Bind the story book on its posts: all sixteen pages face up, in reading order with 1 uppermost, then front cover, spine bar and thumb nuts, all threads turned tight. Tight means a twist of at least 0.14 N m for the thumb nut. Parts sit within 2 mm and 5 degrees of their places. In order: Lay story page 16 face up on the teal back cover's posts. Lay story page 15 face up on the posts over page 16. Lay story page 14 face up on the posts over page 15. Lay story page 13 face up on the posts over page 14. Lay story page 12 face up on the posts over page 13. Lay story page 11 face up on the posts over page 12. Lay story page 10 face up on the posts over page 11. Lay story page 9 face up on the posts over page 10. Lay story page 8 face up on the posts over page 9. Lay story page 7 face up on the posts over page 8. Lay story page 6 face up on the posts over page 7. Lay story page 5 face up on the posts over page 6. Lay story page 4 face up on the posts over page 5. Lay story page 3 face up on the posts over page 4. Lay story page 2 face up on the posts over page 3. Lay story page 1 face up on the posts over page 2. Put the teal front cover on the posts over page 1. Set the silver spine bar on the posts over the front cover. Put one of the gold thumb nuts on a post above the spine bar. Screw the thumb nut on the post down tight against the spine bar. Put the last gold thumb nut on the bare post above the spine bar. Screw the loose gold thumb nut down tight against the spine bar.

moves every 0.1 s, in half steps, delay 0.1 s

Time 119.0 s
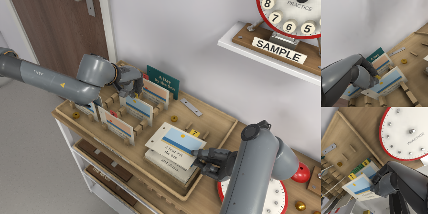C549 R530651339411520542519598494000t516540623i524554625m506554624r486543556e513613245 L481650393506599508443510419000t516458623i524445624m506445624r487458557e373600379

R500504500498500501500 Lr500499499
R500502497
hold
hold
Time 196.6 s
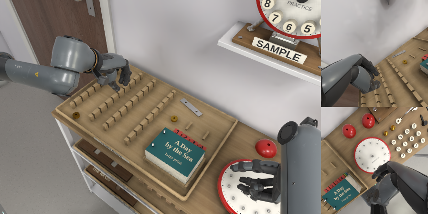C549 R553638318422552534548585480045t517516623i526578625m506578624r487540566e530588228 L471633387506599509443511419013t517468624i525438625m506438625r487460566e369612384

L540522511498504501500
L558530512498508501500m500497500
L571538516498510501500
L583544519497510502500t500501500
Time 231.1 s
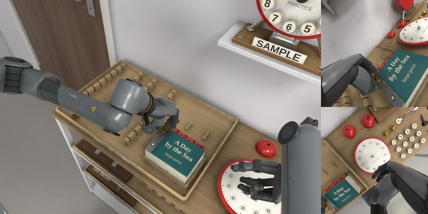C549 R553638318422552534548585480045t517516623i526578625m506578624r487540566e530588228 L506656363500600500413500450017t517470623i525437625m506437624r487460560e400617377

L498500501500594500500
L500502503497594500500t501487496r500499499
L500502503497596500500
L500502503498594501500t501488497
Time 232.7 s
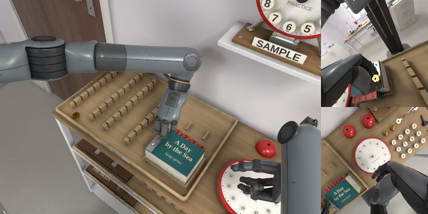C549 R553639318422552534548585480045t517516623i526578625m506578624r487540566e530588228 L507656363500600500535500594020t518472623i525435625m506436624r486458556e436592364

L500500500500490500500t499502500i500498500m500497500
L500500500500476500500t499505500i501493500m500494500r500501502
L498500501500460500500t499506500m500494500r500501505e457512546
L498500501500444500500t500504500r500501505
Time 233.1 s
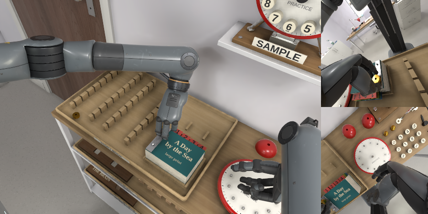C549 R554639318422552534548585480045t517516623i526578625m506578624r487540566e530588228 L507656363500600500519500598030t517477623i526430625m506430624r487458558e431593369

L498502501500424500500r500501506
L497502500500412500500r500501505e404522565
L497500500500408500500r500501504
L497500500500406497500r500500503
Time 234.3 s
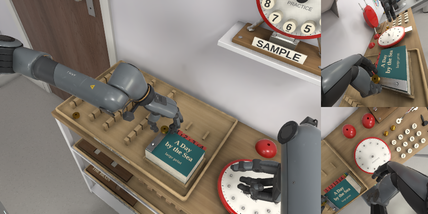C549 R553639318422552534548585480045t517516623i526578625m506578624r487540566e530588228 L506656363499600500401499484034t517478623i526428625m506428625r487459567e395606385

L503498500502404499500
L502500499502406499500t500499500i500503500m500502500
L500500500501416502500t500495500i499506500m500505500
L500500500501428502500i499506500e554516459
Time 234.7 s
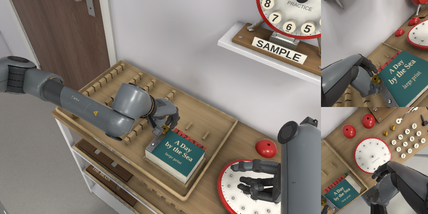C549 R553639318422552534548585480045t517516623i526578625m506578624r487540566e530588228 L507656362501600499435500424032t517478623i526429625m506429625r487459567e403616376

L500500500501446502500t500496500i499506499m500505500
L500500500502466503500t500496500m500505500
L499500498501482502500
Lt500497500i500499500m500501500
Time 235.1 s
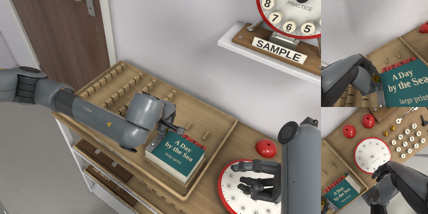C549 R554639318422552534548585480045t517516623i526578625m506578624r487540566e530588228 L507656363500600500465500406021t517473623i525436624m506435625r487459567e412619369

L497500500i500501500m500502499
Lt501493498i500504499m500505498r500500498
Lt501488496i499508498m500508497r500500497
L500500500500510500500t501487496m500508497
L500500500500522500500t501487496i499509498m500509497r500500497
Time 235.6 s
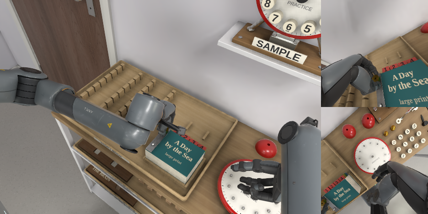C549 R554639318422552534548585480045t517516623i526578625m506578624r487540566e530588228 L507656363500600500466500406018t517470623i525436624m506436625r487459565e412619369

L498500501500542500500i499508498m500508497r500500497
L498500501500560500500e456482539
L498500501500580500500r500500497
L498502501500596500500
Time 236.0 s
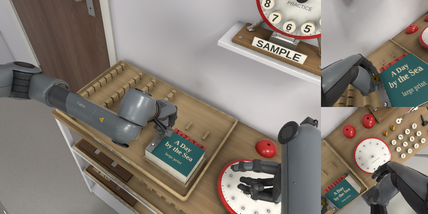C549 R553638318422552534548585480045t517516623i526578625m506578624r487540566e530587228 L507656363500600500440500420017t517470623i525437624m506437624r487459562e406617374

L498502501498604501500
L498502501498606501500r500499497e462442547
L498502501497602500500
L500502503497596500500
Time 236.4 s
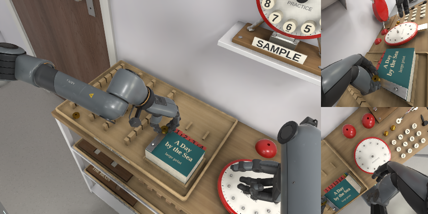C549 R553639318422552534548585480045t517516623i526578625m506578624r487540566e530588228 L506656363499600501401499483017t517470623i525437624m506437624r487459559e395608384

L500504503498592501500
L500502503500590500500t500486496r500499499
L500502503500590500500
L501502502498594501500
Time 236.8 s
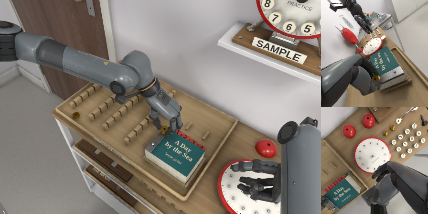C549 R553638318422552534548585480045t517516623i526578625m506578624r487540566e530588228 L506656363500600501414499551017t518470623i525437624m506437624r487458557e399597388

L501502502498600501500
L503502500498604501500
L503502500498604501500
L503500500500592503500
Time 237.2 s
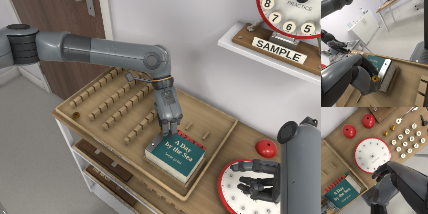C549 R553638318422552534548585480045t517516623i526578625m506578624r487540566e530588228 L506656363501600501471500596017t517470623i525437624m506437624r486457556e415596381

L502500499500576503500t500490497i500505498m500505498
L502500499501554502500t500497499i500502499m500502499
L502500499501536502500t500501500i500499500m500499500
L500500497500520500500t500501500i500499500m500499500
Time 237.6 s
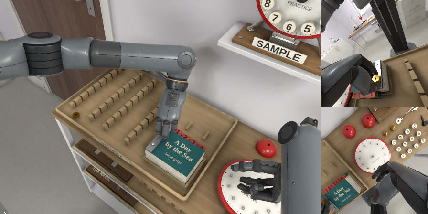C549 R553639318422552534548585480045t517516623i526578625m506578624r487540566e530588228 L507656363500600500530500596018t518471623i525436624m506436624r486457556e435591365

L500500497500504500500t499502500i500499500m500498500
L502500499501488502500t499502500i500498500m500497500
L500500500501474502500t499505500i501493500m500494500r500501502
L498500501500456500500t499506500i501493500m500494500r500501505e452510549
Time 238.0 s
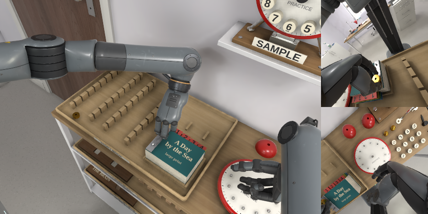C549 R554639318422552534548585480045t517516623i526578625m506578624r487540566e530588228 L507656363500600500528500596023t518474623i525434624m506434624r486457556e433592367

L498500501500436500500t499504500r500501505
L497502502500416500500i500499500r500501505
L497502500499402498500r500501505e394520569
L497500500499398498500r500501505
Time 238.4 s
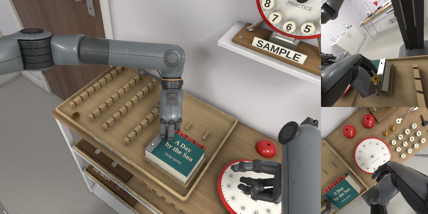C549 R554639318422552534548585480045t517516623i526578625m506578624r487540566e529587228 L507656363499600501485499599033t517478623i526428624m506429624r487459562e421595378

L497500500502398499500
L499500498502402499500
L499500496499410498500e438524513
L499500496498412497500e449564490
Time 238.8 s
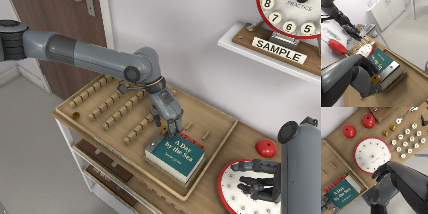C549 R553638318422552534548585480045t517516623i526578625m506578624r487540566e530588228 L506656363498600501416498555033t517478623i526429624m506429624r487460566e399598388

L500500500500406497500
L500498500502402499500e486566471
L502498499502398499500
L502500499502396499500
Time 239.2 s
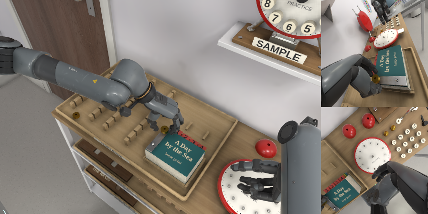C549 R553638318422552534548585480045t517516623i526578625m506578624r487540566e530587228 L506656363499600499400499496033t517478623i526429624m506429624r487460566e394609384

L503498500503392500500
L503498500503398500500t500497500i500503500m500504500e561534448
L502500499503412500500t500496500i500504500
L499500498503432500500m500505500
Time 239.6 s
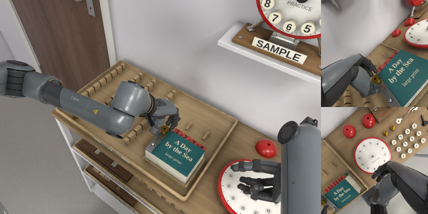C549 R553639318422552534548585480045t517516623i526578625m506578624r487540566e530588228 L507656363500600499432499427032t517478623i526429624m506429624r487460566e403619374

L497500500503452500500t500497500i500504500m500505500
L498500501501470502500t500497500i500504500m500504500
L500500500501486502500i500504500m500503500
Lt500497500m500499500
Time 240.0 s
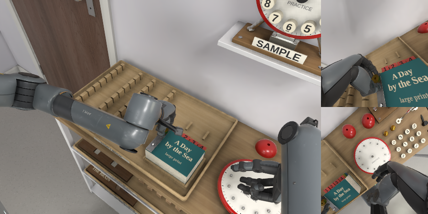C549 R553639318422552534548585480045t517516623i526578625m506578624r487540566e530588228 L507656363501600499464500407023t517474623i525434624m506435625r487460566e411622366

Lt500497500i500499500m500499500
Li500502500m500503499
Lt501494499i500505499m500506499r500500498
Lt501495499r500500497
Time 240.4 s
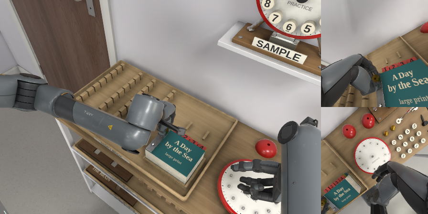C549 R553639318422552534548585480045t517516623i526578625m506578624r487540566e530588228 L507656363500600500466500406020t517471623i525435625m506435625r487460566e412622366

L500500500500510500500t501494498m500505498
L499500498500522500500t501492498i500505499m500505498r500500497
L497500500500542500500r500500497e469488532
L498500501500560500500t500490498i499507498m500506498
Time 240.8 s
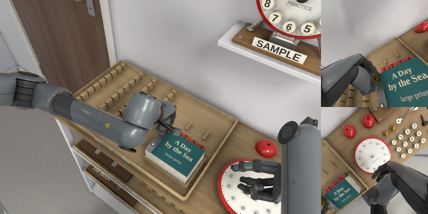C549 R554639318422552534548585480045t517516623i526578625m506578624r487540566e530588228 L507656363500600500455500411018t518471623i525436625m506436625r487460563e410622367

L498500501498580501500t500490497r500500497
L498500501498596501500t500488497m500507498e441468552
L498500501500602500500t500487497i499507498r500499497
L498502501499604498500
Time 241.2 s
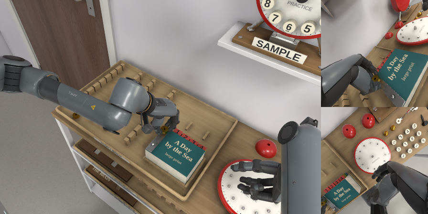C549 R553639318422552534548585480045t517516623i526578625m506578624r487540566e530588228 L506656363499600500411500455017t517471623i525437625m506437625r487460559e399617378

L500502503497602500500t500488497r500499498
L500502503498598501500t500490497i500506498r500499499
L500502503498596501500t500491498i500505499m500505498r500499499
L501502504498592501500t500493498i500504499r500499499
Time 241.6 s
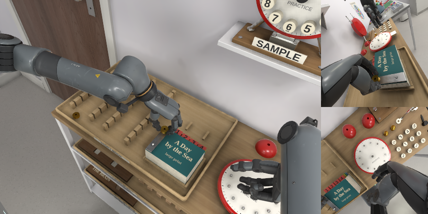C549 R553638318422552534548585480045t517516623i526578625m506578624r487540566e530588228 L506656363499600501404499529017t517471623i525437624m506437625r487458557e395605386

L501502504498594501500m500504498r500499499
L501502502498600501500m500504499
L501502502498604501500t500492498
L504500502498606501500t500490497i500505498m500505498
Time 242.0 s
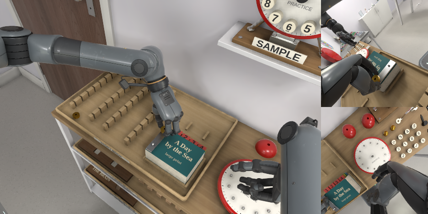C549 R553638318422552534548585480045t517516623i526578625m506578624r487540566e530588228 L506656363500600501448499585018t517471623i525437625m506437625r486457556e406599385

L503500500498600501500
L502500499498586501500t499489497i500506498
L502500499500568503500t499494498i500504499m500503499
L502500499500550503500t500499500i500501500m500501500
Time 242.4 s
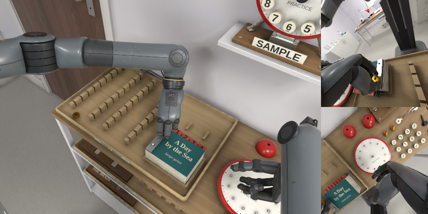C549 R553639318422552534548585480045t517516623i526578625m506578624r487540566e530588228 L507656363501600500519500598018t518471623i525437624m506437624r486457556e430594370

L502498499501532502500t500501500i500499500m500499500
Lt500501500i500498500m500498500
L500500497501500502500t499502500i500498500m500497500
L499500498500486500500t500502500i500498500m500497500
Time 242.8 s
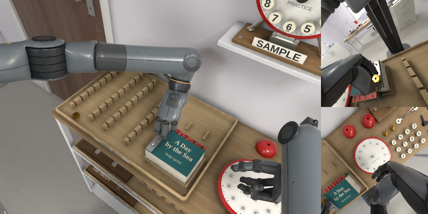C549 R554639318422552534548585480045t517516623i526578625m506578624r487540566e530588228 L507656363500600500533500595022t518473623i525434625m506435625r486457556e435592365

L500500500500468500500t499506500i501495500m500494500r500501503
L498500501500448500500t499506500r500501505e445514554
L498502501500430500500t499503500i500496500m500496500r500501505
L497502502500412500500r500501505
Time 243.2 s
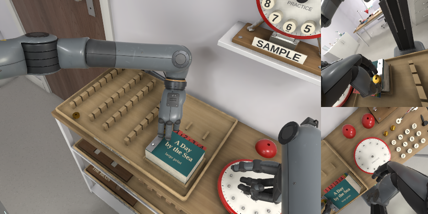C549 R554639318422552534548585480045t517516623i526578625m506578624r487540566e530588228 L507656363500600501503499600032t517478623i526430624m506429625r487458560e428594372

L496500501500400500500r500501505
L497500500499396498500r500501505e397512552
L497500500500398497500
L498500497500402497500e426520521
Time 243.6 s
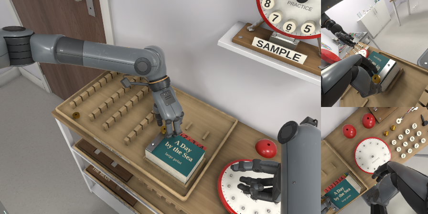C549 R553639318422552534548585480045t517516623i526578625m506578624r487540566e530588228 L506656363499600501435499576033t517478623i526429625m506428625r487459566e408598384

L499500496499408498500e442542502
L502500499499408498500
L502498499500406497500
L502498499502402499500
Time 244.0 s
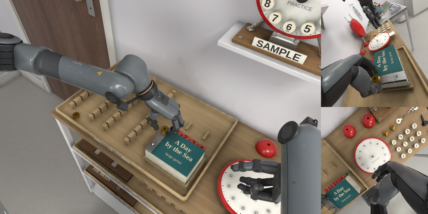C549 R553639318422552534548585480045t517516623i526578625m506578624r487540566e530588228 L506656363499600499400499506033t517478623i526429625m506428625r487460567e394607385

L502500499502396499500
L502500499503394500500
L502500499503396500500t500499500i500501500m500502500
L501498502503406500500t500496500i500505500m500505500
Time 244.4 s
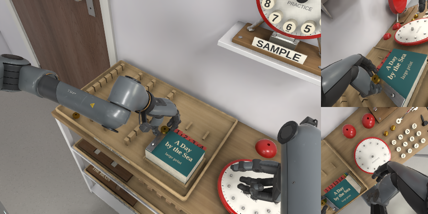C549 R553638318422552534548585480045t517516623i526578625m506578624r487540566e530588228 L506656362500600499419499442033t517478623i526429625m506428625r487460567e398616378

L500498500503420500500m500505500
L500500500503442500500t500496500i500505500m500505500e545508463
L500500500501462502500t500496500i500505500m500505500
L498500501501480502500
